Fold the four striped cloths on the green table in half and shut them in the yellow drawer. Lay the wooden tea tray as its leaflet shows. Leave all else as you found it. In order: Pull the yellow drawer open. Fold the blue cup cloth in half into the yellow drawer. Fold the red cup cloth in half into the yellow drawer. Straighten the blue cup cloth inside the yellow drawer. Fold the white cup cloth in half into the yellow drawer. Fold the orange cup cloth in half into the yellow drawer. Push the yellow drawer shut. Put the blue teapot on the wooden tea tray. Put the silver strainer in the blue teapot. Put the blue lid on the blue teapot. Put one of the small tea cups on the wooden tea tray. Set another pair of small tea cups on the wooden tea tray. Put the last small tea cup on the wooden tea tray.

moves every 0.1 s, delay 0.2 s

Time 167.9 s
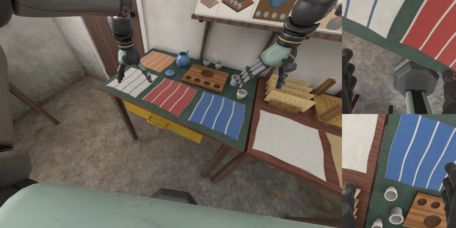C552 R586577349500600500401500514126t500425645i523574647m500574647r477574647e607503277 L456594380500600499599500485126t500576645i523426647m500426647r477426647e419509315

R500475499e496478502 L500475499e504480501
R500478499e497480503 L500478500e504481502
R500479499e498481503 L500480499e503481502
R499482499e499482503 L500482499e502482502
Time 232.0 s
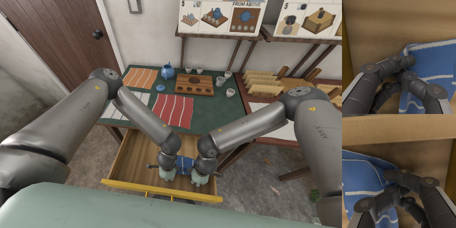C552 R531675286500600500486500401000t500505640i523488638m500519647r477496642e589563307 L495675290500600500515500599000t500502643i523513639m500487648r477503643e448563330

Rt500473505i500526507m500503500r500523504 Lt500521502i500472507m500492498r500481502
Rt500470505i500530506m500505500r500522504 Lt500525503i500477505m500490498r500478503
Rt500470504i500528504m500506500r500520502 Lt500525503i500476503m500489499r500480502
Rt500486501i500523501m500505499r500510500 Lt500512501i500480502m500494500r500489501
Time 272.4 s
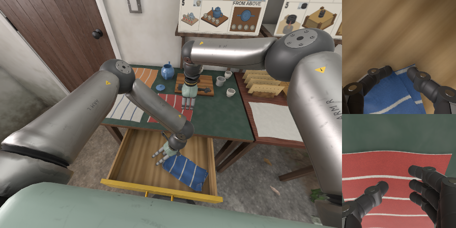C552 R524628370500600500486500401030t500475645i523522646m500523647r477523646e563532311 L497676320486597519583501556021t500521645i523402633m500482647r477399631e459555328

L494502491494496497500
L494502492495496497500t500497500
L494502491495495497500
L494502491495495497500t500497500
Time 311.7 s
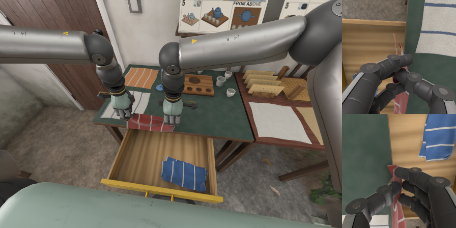C552 R502618333501600500486500401000t500494642i523503643m500512647r477504644e566521308 L449618341500600500518500598000t500505639i523510641m500487645r477509642e389521307

R498522494e496511504 L498523494
R499520495 L499521496e499515505
R500519497 L500518497
R501518497 L500516497
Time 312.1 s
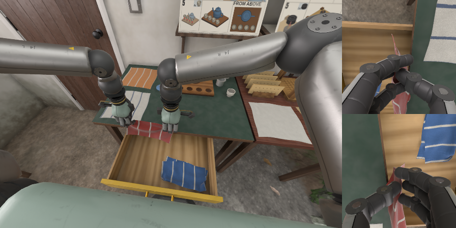C552 R500628330501600500486500401000t500494642i523503643m500512647r477504644e564527310 L447628338500600500518500598000t500505639i523510641m500487645r477509642e387526308

R501515498501500501500 L500515498
R501515498 L500516498
R501514499 L501515498
R500513499 L501513498
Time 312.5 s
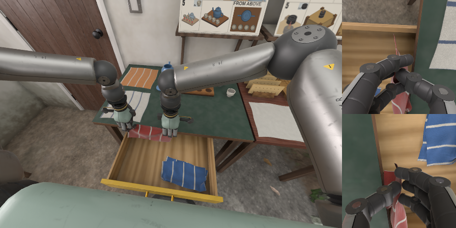C552 R500635330500600500486500401000t500494642i523503643m500512647r477504644e563531311 L447635338500600500518500598000t500505639i523510641m500487645r477509642e387531309

R500512498 L500511499
R501507498 L500506499
hold
L501499499
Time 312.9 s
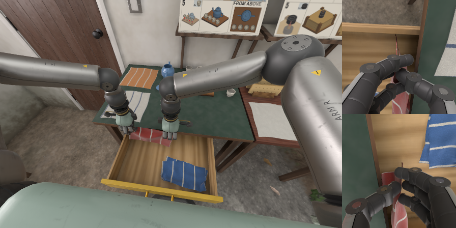C552 R500642329500600500486500401000t500494642i523503643m500512647r477504644e562535312 L447642337500600500518500598000t500505639i523510641m500487645r477509642e388535311

hold
hold
hold
L501499499
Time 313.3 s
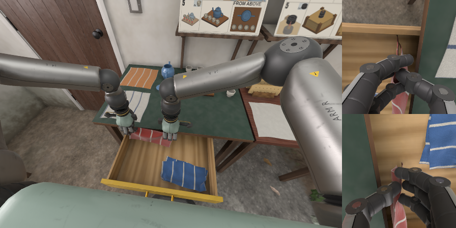C552 R500642329500600500486500401000t500494642i523503643m500512647r477504644e562536312 L447642337500600500518500598000t500505639i523510641m500487645r477509642e388535311

hold
hold
L501499499
hold
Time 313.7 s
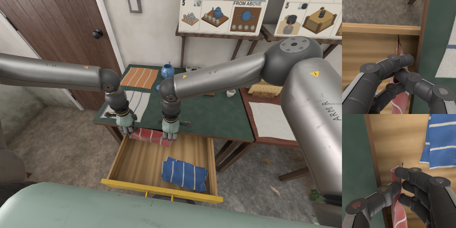C552 R500642329500600500486500401000t500494642i523503643m500512647r477504644e563536312 L447642337500600500518500598000t500505639i523510641m500487645r477509642e388535311

hold
hold
hold
hold
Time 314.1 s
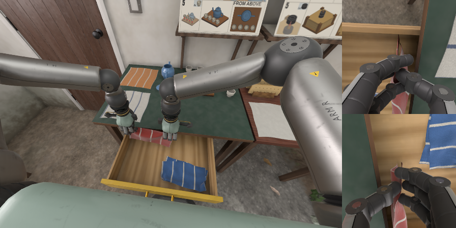C552 R500642329500600500486500401000t500494642i523503643m500512647r477504644e563536312 L447642337500600500518500598000t500505639i523510641m500487645r477509642e388535311

hold
hold
hold
hold
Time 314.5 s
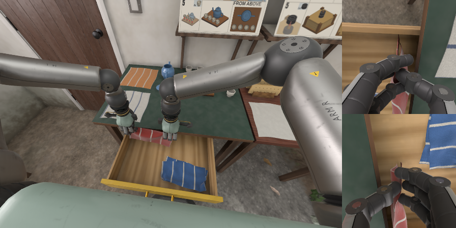C552 R500642329500600500486500401000t500494642i523503643m500512647r477504644e563536312 L447642337500600500518500598000t500505639i523510641m500487645r477509642e388535311

R501500499
R501503498 L501503498
R501507496 L501507496
R500509495 L501509495e499512502
R500509495 L501509495e497514501
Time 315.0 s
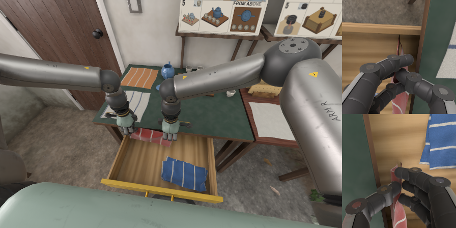C552 R500643329500600500486500401000t500494642i523503643m500512647r477504644e562536312 L447644337500600500518500598000t500505639i523510641m500487645r477509642e388535311

R500509494 L500511494
R500510493 L500511494
R501510492500501500500 L500512493
R500510491 L500512492
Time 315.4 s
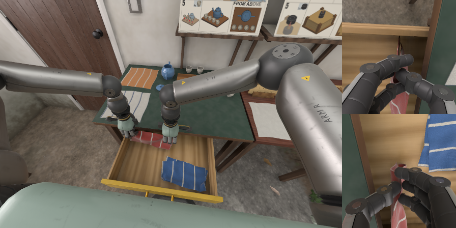C552 R499649327500600500486500401000t500494642i523503643m500512647r477504644e562540313 L447649335500600500518500598000t500505639i523510641m500487645r477509642e388541312

R500511490 L500512491
R499512489 L500513491e498513500
R499511489 L499513490e498518499
R499512489 L499513489e498516499
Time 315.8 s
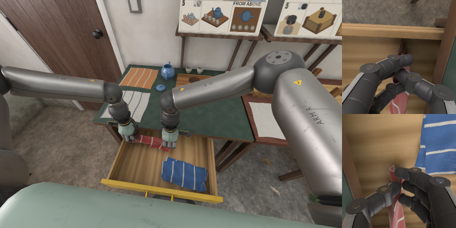C552 R499653323500600500485500401000t500494642i523503643m500512647r477504644e561543313 L447654332500600500518500598000t500505639i523510641m500487645r477509642e387543312

R500512489 L499512489
R500512488 L499512489
R500512488 L499513488
R499512488 L499513487
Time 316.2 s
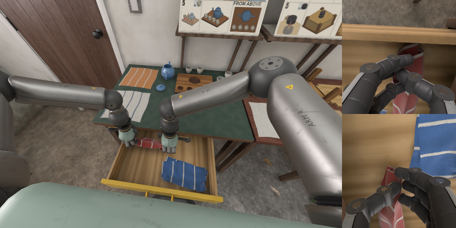C552 R499659319500600500485500401000t500494642i523503643m500512647r477504644e560547314 L446660328500600500518500598000t500505639i523510641m500487645r477509642e386549311

R499511489 L499512487
R499511488e495506501 L499511487
R499511488 L499510487
R500510488 L499509487
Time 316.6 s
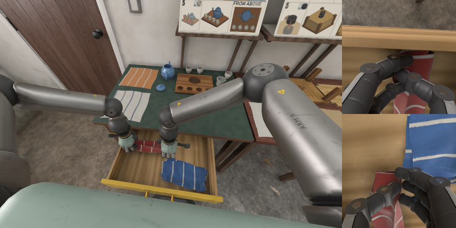C552 R498664314500600500485500401000t500494642i523503643m500512647r477504644e559551314 L446666323500600500518500598000t500505639i523510641m500487645r477509642e385553311

R500510488 L499509486e498510497
R499509488 L500508487e496514495
R499508489 L499507487e495513494
R499507490 L498505487
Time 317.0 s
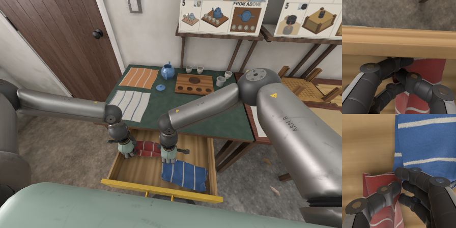C552 R497669310500600500485500401000t500494642i523503643m500512647r477504644e557554314 L445670317500600500518500598000t500505639i523510641m500487645r477509642e384557310

R499506489 L499504488
R500506489 L500504488
R500505491 L500504490
R500503492 L499503491
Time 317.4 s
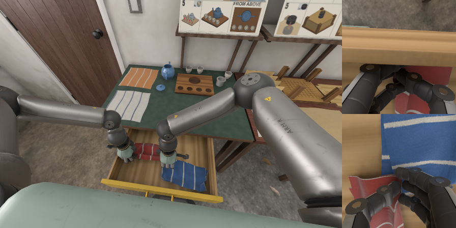C552 R496672305500600500485500401000t500494642i523503643m500512647r477504644e555557314 L444673312500600500518500598000t500505639i523510641m500487645r477509642e382561308

R500501494 L499501494
hold
L501499499
hold
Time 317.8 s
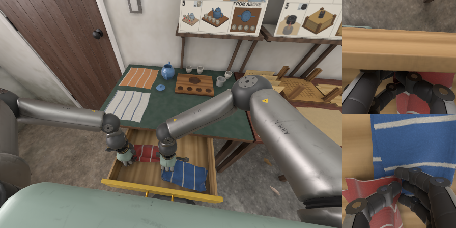C552 R496674303500600500485500401000t500494642i523503643m500512647r477504644e554559314 L444674310500600500518500598000t500505639i523510641m500487645r477509642e381562307

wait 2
R501499498503500500500t500516491i500495498m500486494r500494497 L501499498503499500500t500488493i500505497m500510496r500506497
R500499497507500499500t500524485i500490496m500481492r500490495 L500498497507499500500t500486491i500506496m500512495r500507496
R500498495509499499500t500524484m500480491r500490495 L500498496509500499500t500485491
R500497495511499499500t500524484i500493497r500491496 L500498495511500499500m500513495
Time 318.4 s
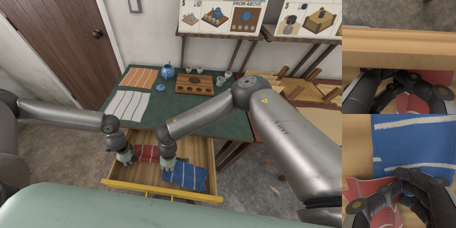C552 R496674302501600503485503401000t500495642i523502643m500512647r477503643e554559313 L444674309500600503517497598000t500504638i523512640m500486645r477511641e381562307

R501497495512500499500m500478491e487506498 L500498495512500499500i500501500e488513483
R501497494512500499500e488513497 L500498496512500499500t500489493
R500498494512500499500r500493497 L499498496512500499500m500515494
R500498495511500499500 L500498496511500498500t500492496m500516494
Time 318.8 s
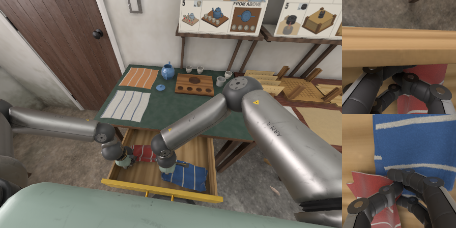C552 R496673301503598519486520403000t500497641i523493639m500514647r477499642e549560313 L444674308502598519517481597000t500498635i523516638m500485646r477513640e377565302

R500498495510500499500t500523485m500476490 L501498496510500498500
R501498496508500499500t500522485 L500498497509500499500m500516494
R501498497505500499500t500513491i500506502m500483493r500500499 L499498497t500497498i500492503m500512495r500495501e490505483
R501498496t500495500i500518506m500495497r500512503 L499498497t500511505i500482506m500503499r500481505e494502490
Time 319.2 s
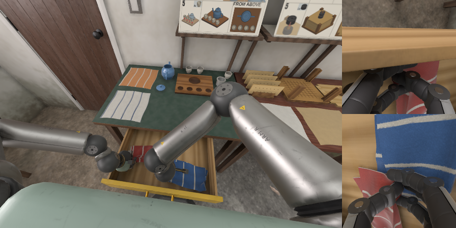C552 R496672300504594534487535407000t500498641i523493639m500515648r477499642e540563312 L444673307505594534517465592000t500499637i523516638m500484646r477513640e371568294

R501499495t500482503i500525507m500504499r500520504 L500498496t500520507i500468508m500497501r500475506
R500498495t500479504i500522505m500506499r500520504 L501498496t500523506i500474505m500494501r500472505
R500498495t500480504i500514503m500508500 L500498495t500516504i500479503r500480503
R500498495t500490502m500504500r500506501 L500498495i500489501m500497500
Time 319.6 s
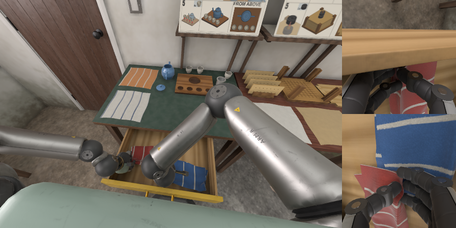C552 R496672298505593537487537408006t500491642i523510645m500514646r477511645e536563311 L443672306505593537517463591007t500510642i523496645m500485646r477496644e369569290

R500498495t500497500 L501498495
R500498496t500501500 L501498496
R500499497t500501500
hold
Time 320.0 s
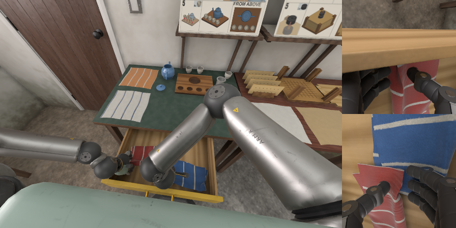C552 R496671297505593537487537408024t500478645i523520647m500520646r477520647e535563310 L443672304505593537517463591023t500521645i523481646m500480646r477480646e368569288

hold
hold
R501493499497500501500t500497500i500503500m500503500r500503500 L501493498497500500500t500503500i500497500m500497500r500497500
R501486498493501501500 L501486497494500501500
R501482499492501501500 L501481498492500501500i500497500
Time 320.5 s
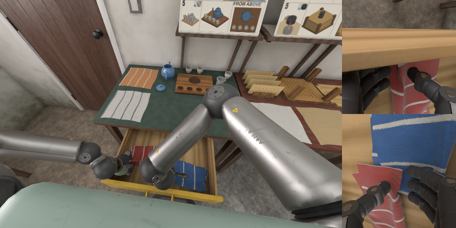C552 R495671296505593537487537408024t500478645i523520647m500520646r477520647e535563310 L443672304505593537517463591023t500522645i523480646m500480646r477480646e368569288

R502480500492500501500 L501480500492500502500
R503478502492500501500e521476506 L501478501493500502500m500499500
R506477504493500501500e517467503 L502476504493499501500
R509476507494500501500e523470502 L505474507493499501500e508489511
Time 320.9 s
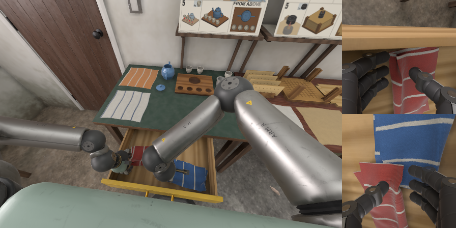C552 R496664296504596527486527405029t500476645i523523647m500523646r477523647e543558313 L443665303504596527517473595029t500524645i523477646m500478646r477477646e371565295

R513475509494500501500 L508473511494499502500
R516474513493500501500 L510473513493499502500e513480519
R518474516493500501500 L511472516493499501500e513468518
R518476516494500501500 L511474517494500501500
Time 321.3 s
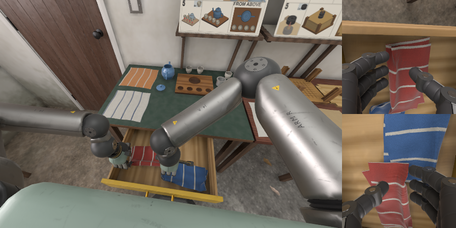C552 R499654299502599517486517403030t500476645i523523647m500523646r477523647e554546314 L445654306503598517517482597030t500524645i523477646m500477646r477477646e375560301

R517478516494500500500 L511476517495500501500e514470513
R516479516496500500500 L511478517496499500500e515470511
R515480517497500500500 L512480518497499500500e516472510
R515482518 L512482518497500500500e516480509
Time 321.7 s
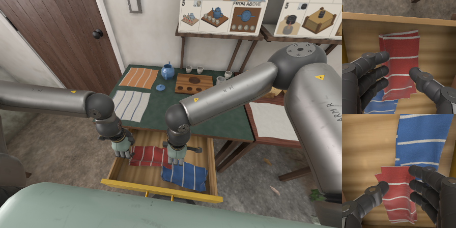C552 R507642306501600506486506401030t500476645i523523647m500523646r477523647e572536311 L450642314501600507516492598030t500524645i523477646m500477646r477477646e383543308

R516484519498500500500 L513483519498500500500
R515486519 L513484519
R515487519498501500500 L513486519499499500500e515486508
R514488518 L512488518498499501500e518482509
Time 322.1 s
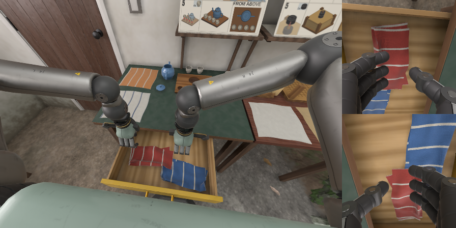C552 R513635313500600503486503401030t500476645i523523647m500523646r477523647e578532309 L454635322501600504515496599030t500524645i523477646m500477646r477477646e387537311

R513489517499500500500 L512489517e518486509
R512492515 L511491516499500500500e514492507
R510494513499500500500 L509493514499500500500
R506496508 L505496508
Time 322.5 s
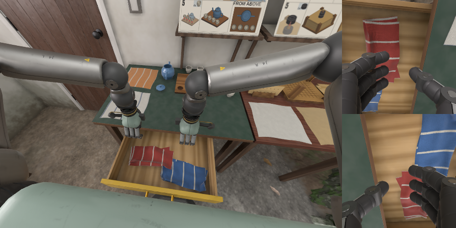C552 R519630322500600501485501401030t500476645i523523647m500523646r477523647e584529306 L459630330500600502514498599030t500524645i523477646m500477646r477477646e394531314

hold
R501499499 L501499498
hold
R500500499t500501500i500498500m500499500r500498500 L500500498
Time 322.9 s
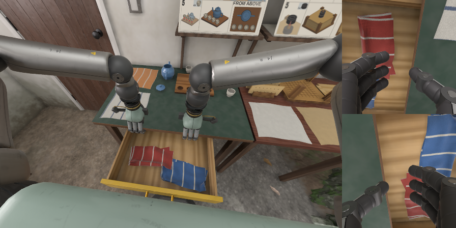C552 R522629325500600500485500401030t500476645i523523647m500523646r477523647e586528305 L462628334499600500514500599030t500524645i523477646m500477646r477477646e397529316

R497503497502500501500t500505500i500494500m500495500r500495500 L498504497
R493507494504500502500 L496508494
R491509491505500503500i500494500m500495500r500495500 L495510492
R491510491506501503500t500505500m500495500r500495500 L495511491
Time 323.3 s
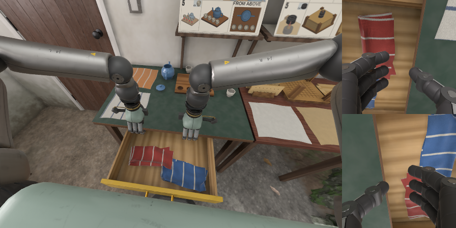C552 R521629325500600501485501401028t500476645i523521647m500522646r477522647e586529305 L462629333500600501514499599030t500524645i523477646m500477646r477477646e396530316

R490512491506501503500t500503499i500498499m500498499r500498499 L494513491
R490513491507500503500t500512496i500493498m500494498r500494498 L494514490
R489514492508500503500t500502500i500499500m500499500r500499500 L494515491
R489514492508501504500t500505499i500497500m500498500r500497500 L494516490
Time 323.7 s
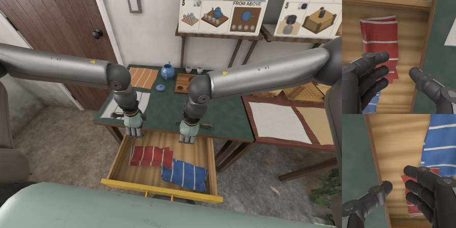C552 R517634322496599509484508402017t500482645i523516647m500516646r477516647e585532307 L459634330500600501514499599030t500524645i523477646m500477646r477477646e394533315

R489515493508501504500t500497502i500503501m500502501r500501501 L494517490499500500500
R489516493508501504500m500500501e490512505 L494518491
R489517494508501504500 L494519492
R489517496508501504500i500501500 L494519492
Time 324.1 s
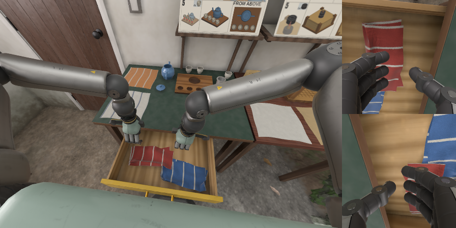C552 R512641320491597521482519403010t500486643i523513646m500514646r477514646e583538309 L456642326500600500514500599030t500524645i523477646m500477646r477477646e392538315

R490518497508500504500 L495519493e497509500
R491518498509500503500 L495519493
R491517499508501504500 L496519494
R491517500508502504500 L496519495
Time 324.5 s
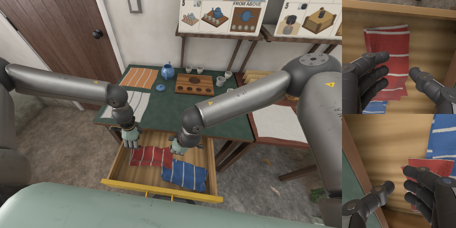C552 R507649319486594533480530407013t500484645i523515647m500515647r477515646e578544311 L454651323500600500514500599030t500524645i523477646m500477646r477477646e391543315

R491517500508502504500 L497519495
R492518500507502503500 L497519495499500500500
R493517501507502503500 L498517496
R494516502507502503500 L498516496e496519497
